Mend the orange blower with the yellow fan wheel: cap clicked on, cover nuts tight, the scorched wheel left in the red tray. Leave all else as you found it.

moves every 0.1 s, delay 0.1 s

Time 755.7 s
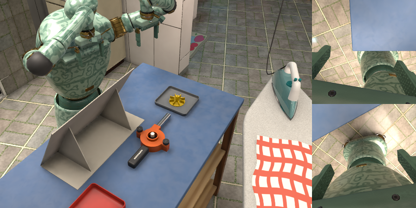C541 R425686541499600500430499429110e392650480 L490683582500600500429500429110e516659643

hold
B500501499
B499504496
R500499501 L500500501 B498508491
B497513486
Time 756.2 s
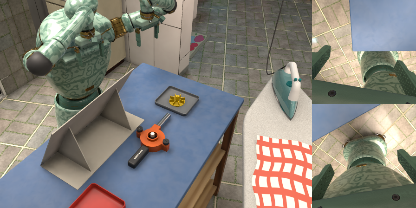C541 R425686542499600500429499430110e392650481 L491683582500600500429500430110e518659642

B495517481
B494521477
B494524473
B493528468
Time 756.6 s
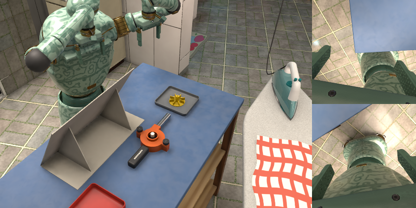C541 R425686546499600500425499434110e388650488 L493683582500600500424500435110e524659640

B492532464
R499500501 L499499501 B491537460
B491540457
B490543453
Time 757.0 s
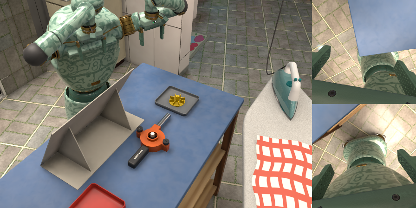C541 R426686555499600500416499445110e382650500 L498683582500600500416500445110e535659636

B490545450
B489548447
B489551444
B488553441
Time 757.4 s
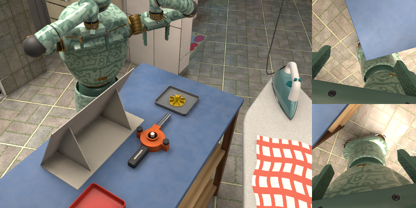C541 R428686565499600500409499459110e376650517 L503683580500600500409500460110e548659628

B488555439
B488557438
B487558437
B487560435
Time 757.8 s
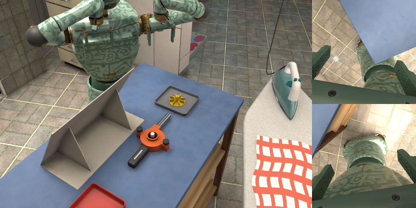C541 R433686576499600501403499477110e373650539 L509683577500600500403500477110e562659616

B487561433
B487561433
B487561433
B487560434
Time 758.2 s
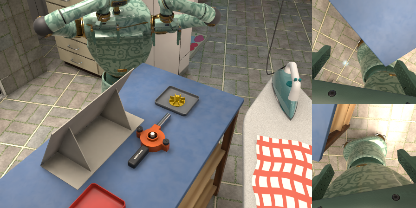C541 R439686586499600501400499494110e373650562 L514683573500600500400500494110e575659601

B487560434
B487560435
B488559435
B488557437
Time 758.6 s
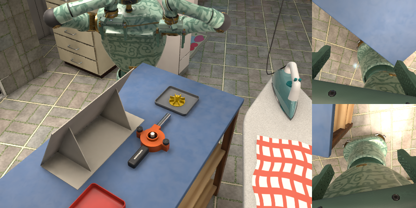C541 R448686596499600501401499513110e379650585 L519683568500600500401500514110e584659583

B488556439
B488554440
B488552443
B489549446
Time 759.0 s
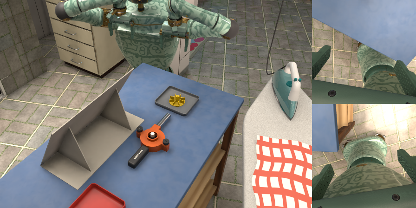C541 R457686602500600501405499531110e388650604 L523683563500600500405500531110e589659567

B490547448
B490544452
B490541455
B491537459
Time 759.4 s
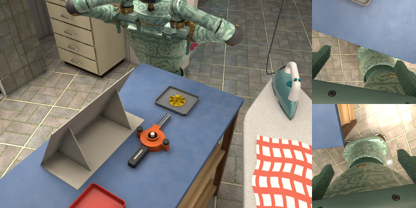C541 R466686607500600501410499544110e397650618 L525683558500600500410500544110e591659552

B492534463
B493530467
B493527471
B494523475
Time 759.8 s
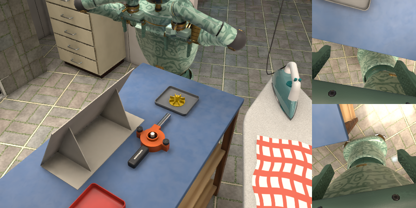C541 R472686609500600501416499554110e405650627 L526683554500600500416500554110e591659542

B495518480
B497514484
B498510489
B498506493
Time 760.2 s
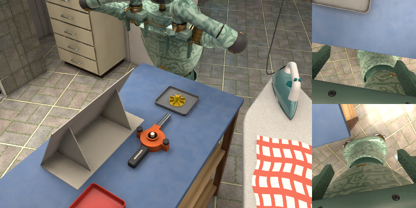C541 R475686610500600501418499557110e409650631 L526683553500600500418500557110e591659537

hold
R500499501
hold
hold
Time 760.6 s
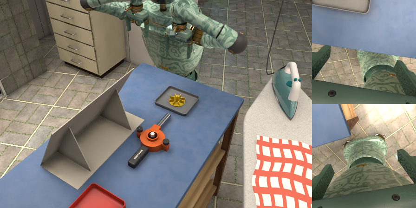C541 R475686610500600501418499557110e409650632 L526683553500600500418500558110e591659537

hold
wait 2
B500501499
B500506497
B500515494
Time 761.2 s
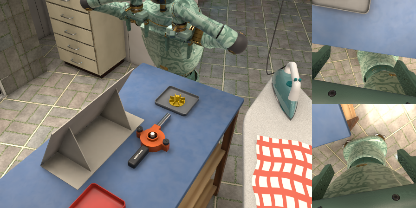C541 R475686610500600501418499558110e410650632 L526683553500600500419500558110e591659536

B500524490
B500532487
B500540483
B500546480
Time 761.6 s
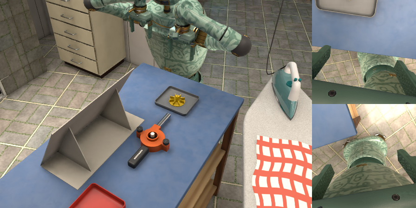C541 R484686604500600501421500561110e419650629 L533683545500600500421500561110e596659526

B501552478
B501557476
B501561474
B501564473
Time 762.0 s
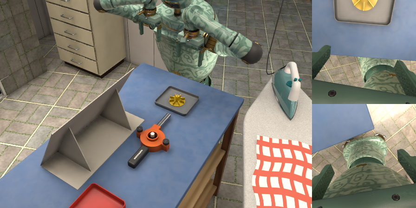C541 R496686595500600501424499565110e435650623 L541683534500600500425500566110e605659508

B501565473
B501564473
B501563474
B501559475
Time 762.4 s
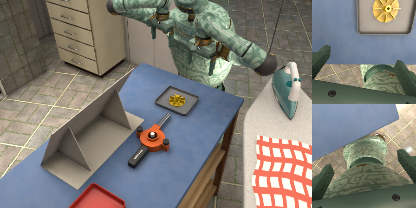C541 R512686582500600501430499571110e453650615 L552683517500600500430500572110e613659487

B500556477
B500550479
B500544481
B501537485
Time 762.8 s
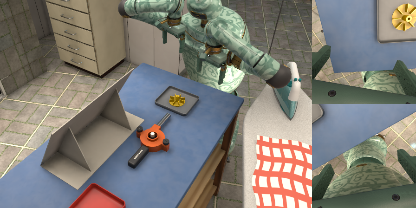C541 R525686571500600501435499576110e467650608 L560683503499600500435500576110e619659470

B500529488
B500521491
B500511495
hold
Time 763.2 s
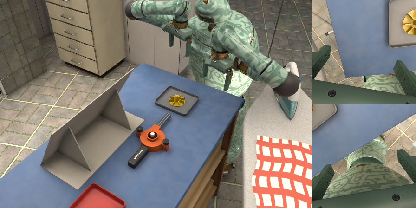C541 R530686564500600501437499578110e473650604 L564683495499600500438500578110e621659462

hold
hold
hold
hold
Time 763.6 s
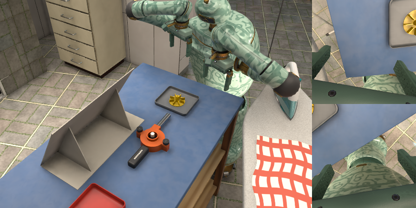C541 R530686564500600501437499578110e473650604 L564683495500600500438500578110e621659462

hold
R498505486497498502494 L491505489500495500493e501498501
R495510470494496504485 L481510476500490500483e498500500
R492514458492495505500 L473514467500487500500
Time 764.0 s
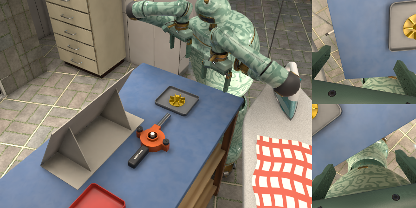C541 R529688559498600497435501576095e474651602 L560685491500600500432500574093e620658462

R490515452491494506491 L470516463500485500491
R490516451490494507500 L469516462499484500500
R490516450490494508492 L468516461499484501490
R490516450490494508500 L468516461499484501500
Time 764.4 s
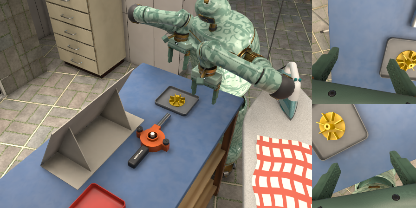C541 R525695538489598484428504570078e477652594 L547692474501600500418500557074e614661461

R490516450490494508491 L468517461499485501491
R491516450490494508500 L468517461499484501500
R491515450490494508491e509512479 L468516461499484501491
R491515450491494508500e509514479 L468516461499484500500
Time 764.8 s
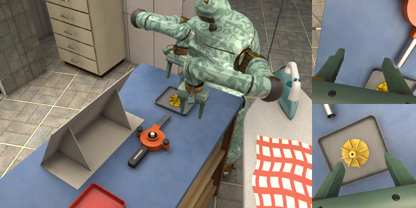C541 R522702517481593470422504563060e482655585 L534699457500600500407500536056e604663461

R490515451491494509493e512514477 L469516463499485501494
R490515453491495509500 L474514469499488501500
R491513455491495508495 L481510476499491501500
R494510463493495507500 L489505487499494501500
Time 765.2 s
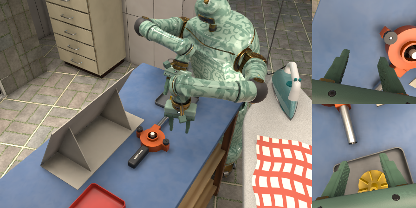C541 R518709496473587458417502556048e487661576 L523705444501600500402501519050e592666463

R495508472495497506500 L496501496
R497504485
R500501495498499501500
hold
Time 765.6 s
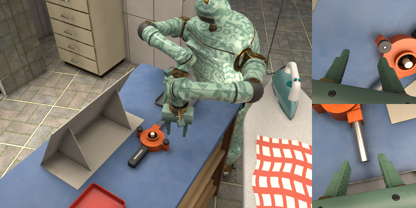C541 R517711489470583453415500553048e490663573 L522705443500600500401500517050e591666463

hold
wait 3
L501498501
hold
hold
